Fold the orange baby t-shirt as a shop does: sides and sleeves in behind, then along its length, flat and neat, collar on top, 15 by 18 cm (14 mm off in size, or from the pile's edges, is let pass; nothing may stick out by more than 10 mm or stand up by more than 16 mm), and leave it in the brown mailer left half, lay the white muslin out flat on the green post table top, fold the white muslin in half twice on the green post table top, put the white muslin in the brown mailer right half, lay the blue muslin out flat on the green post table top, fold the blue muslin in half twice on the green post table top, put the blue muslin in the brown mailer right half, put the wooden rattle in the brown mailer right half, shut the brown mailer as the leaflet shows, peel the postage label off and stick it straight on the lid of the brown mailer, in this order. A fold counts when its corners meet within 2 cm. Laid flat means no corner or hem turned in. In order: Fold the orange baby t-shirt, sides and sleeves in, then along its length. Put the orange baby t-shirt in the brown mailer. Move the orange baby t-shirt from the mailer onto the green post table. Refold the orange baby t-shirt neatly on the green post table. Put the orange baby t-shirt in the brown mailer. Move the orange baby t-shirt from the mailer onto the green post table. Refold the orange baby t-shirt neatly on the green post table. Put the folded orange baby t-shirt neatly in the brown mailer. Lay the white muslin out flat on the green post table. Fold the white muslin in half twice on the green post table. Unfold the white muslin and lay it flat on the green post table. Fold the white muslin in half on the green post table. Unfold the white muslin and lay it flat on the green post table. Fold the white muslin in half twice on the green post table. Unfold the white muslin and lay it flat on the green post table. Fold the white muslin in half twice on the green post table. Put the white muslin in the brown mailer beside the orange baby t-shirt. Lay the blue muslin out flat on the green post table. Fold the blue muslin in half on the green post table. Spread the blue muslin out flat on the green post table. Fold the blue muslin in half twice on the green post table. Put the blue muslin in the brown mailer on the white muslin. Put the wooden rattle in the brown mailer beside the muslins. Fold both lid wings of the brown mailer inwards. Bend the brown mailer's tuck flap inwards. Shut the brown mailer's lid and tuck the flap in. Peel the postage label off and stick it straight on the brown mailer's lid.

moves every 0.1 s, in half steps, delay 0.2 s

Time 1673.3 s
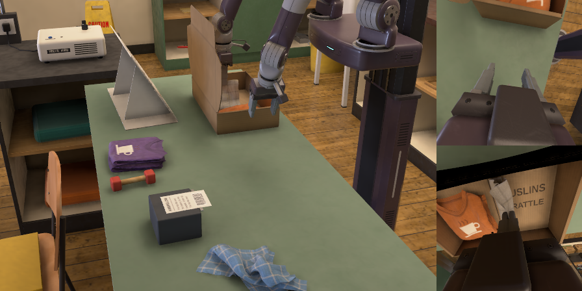C528 R505685722499600500472499596003e541570734 L535673630490593536597502524060e575563630

R496516523
R496516523
R494516523
R496518523
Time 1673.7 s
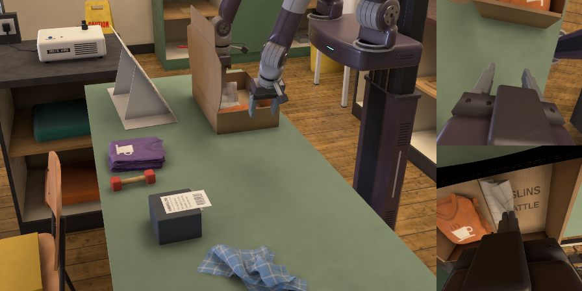C528 R504689727499600501472499596003e539573737 L535673630490593536597502524060e575563630

R496518523
R496516523
R496516523
R496516523
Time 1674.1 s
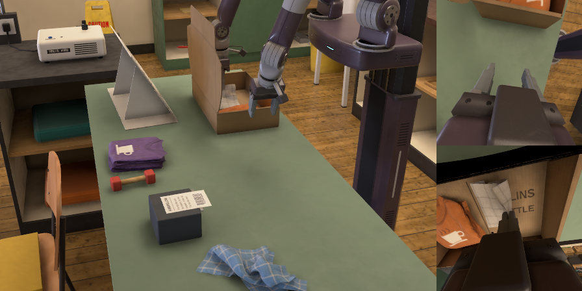C528 R502694732499600501472499596003e537576740 L535673630490593536597502524060e575563630

R494516523
R494516523
R496514523
R497514525
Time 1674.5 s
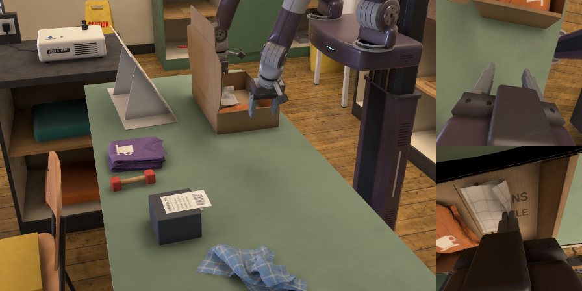C528 R501698737499600501472499596003e535580743 L535673630490593536597502524060e575563630

R497514525
R494512523
R496510521500500500500
R497506517
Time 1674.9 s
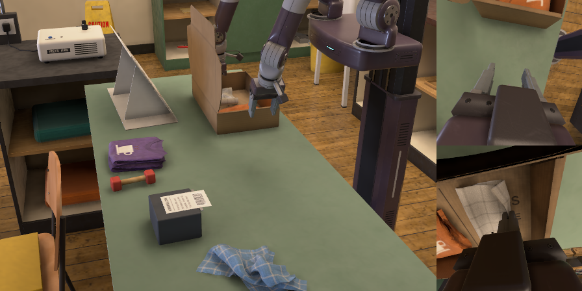C528 R500701742499600501472499596003e533583747 L535673630490593535597502524060e575563630

R498504513
R501502508
hold
hold
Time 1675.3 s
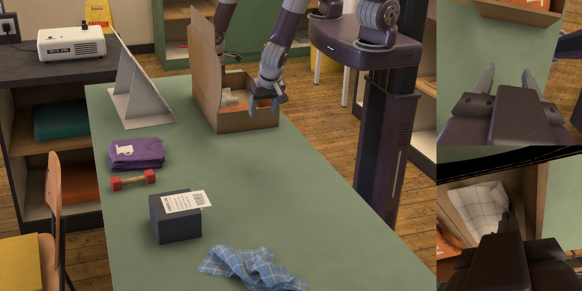C528 R499702745499600500472499596003e533584749 L535673630490593536597502524060e574563630

R502502502
hold
R504494501
R504486501
R506478499
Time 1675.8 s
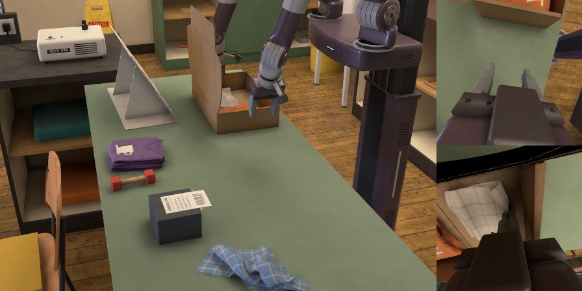C528 R499702746499600500472499596003e533583749 L535673630490593536597502524060e574563630

R506470497
R506464497
R506462497
R504460497
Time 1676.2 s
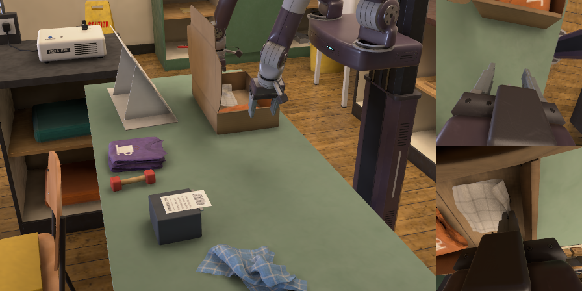C528 R500696745499600501472499596003e535578748 L535673630490593535597502524060e575563630

R504460499
R504460499
R504462499
R502462500
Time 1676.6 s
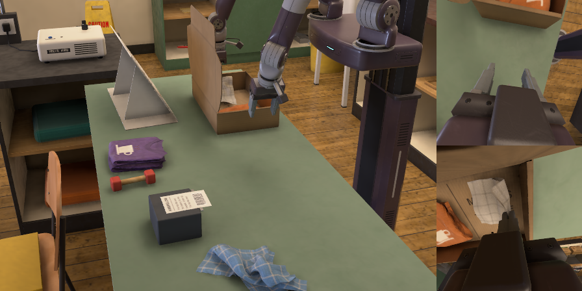C528 R500687744499600501472499596003e538571748 L535673630490593536597501524060e574563630

R502462502
R501462506
R500462510
R499466514
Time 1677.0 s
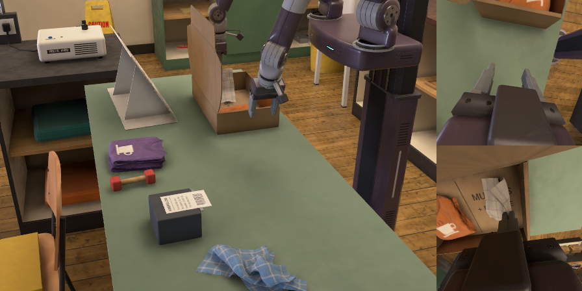C528 R500678745499600501472499596003e541565749 L535673630490593536597502524060e574563630

R499472514
R498478513
R500482510
R501488506
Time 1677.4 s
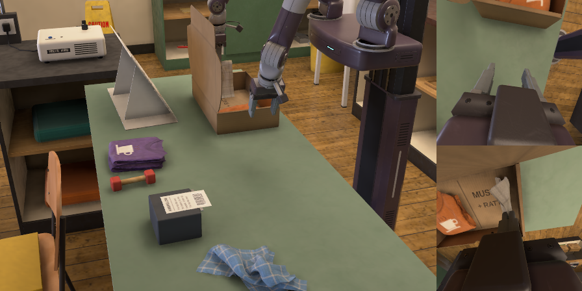C528 R500673748499600500472499596003e543560751 L535673630490593536597502524060e574563630

hold
hold
hold
hold
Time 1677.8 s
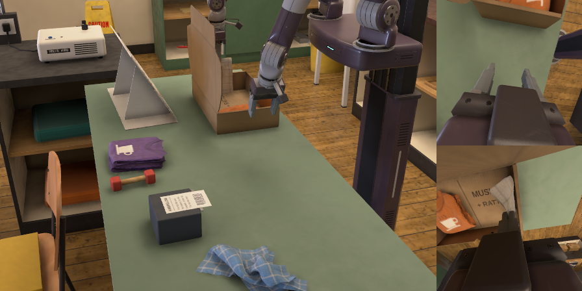C528 R500672748499600501472499596003e543560751 L535673630490593535597502524060e574563630

hold
hold
hold
hold
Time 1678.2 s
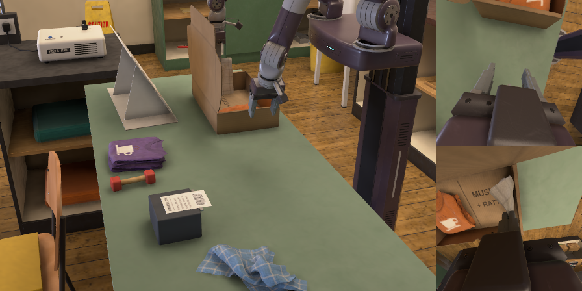C528 R499672748499600501472499596003e543560751 L535673630490593535597502524060e574563630

hold
hold
hold
hold
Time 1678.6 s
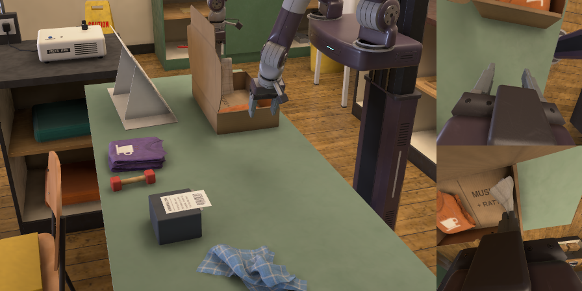C528 R499672748499600501472499596003e543560751 L535673630490593535597502524060e574563630

hold
hold
hold
hold
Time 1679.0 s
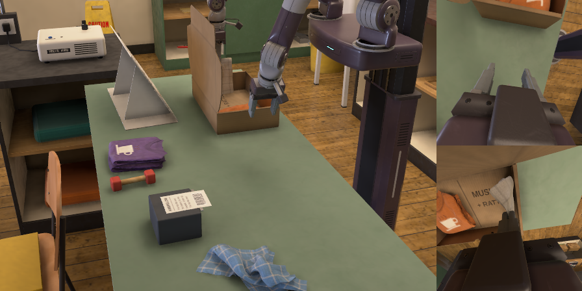C528 R499672748499600501472499596003e543560751 L535673630490593535597502524060e574563630

hold
hold
R502504500
R501510496
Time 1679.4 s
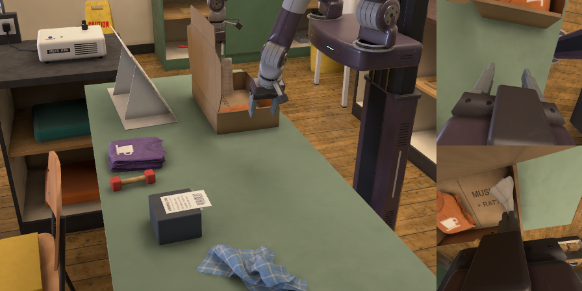C528 R499672748499600501472499596003e543560751 L535673630490593535597502524060e574563630

R501516494
R501518494
R502520489
R505520485
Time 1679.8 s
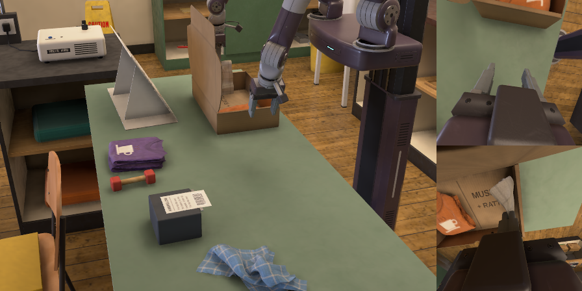C528 R499675747499600501472499596003e542562750 L535673630490593535597502524060e574563630

R508520480
R508520480
R506520480
R506518478
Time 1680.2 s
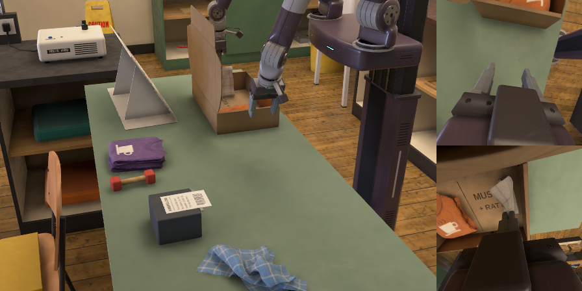C528 R500680743499600501472499596003e540566747 L535673630490593535597502524060e575563630

R508518480
R508518480
R506518480
R506518480
